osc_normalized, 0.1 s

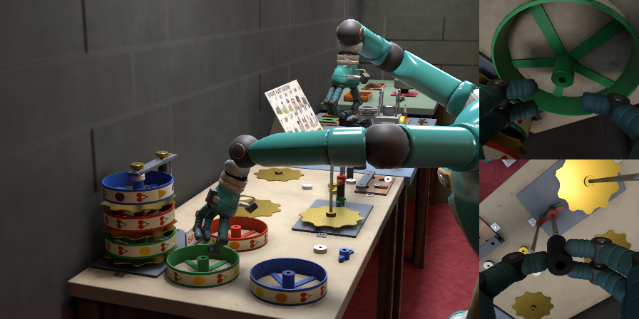R 451 6 274, 4 7 -100, 53 84 8, 13, tips 0 -17 129, 12 13 131, -12 13 131. L 641 535 63, 36 16 -92, -67 73 -13, 38, tips 0 28 129, 12 -27 130, -12 -27 131. Base. Camera 82 1750 597, 35 -90 -24, -93 -36 -1

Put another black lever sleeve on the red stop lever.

[0.000, 0.000, -0.018, 0.005, -0.001, 0.000, 1.00, 0.000, 0.000, 0.000, 0.000, 0.000, 0.000, 0.000, 0.000, 0.000, 0.000, 0.000, 0.000, 0.000, 0.000, 0.000, 0.40, 0.000, 0.000, 0.000, 0.000, 0.000, 0.000, 0.000, 0.000, 0.000, 0.000, 0.000, 0.000]
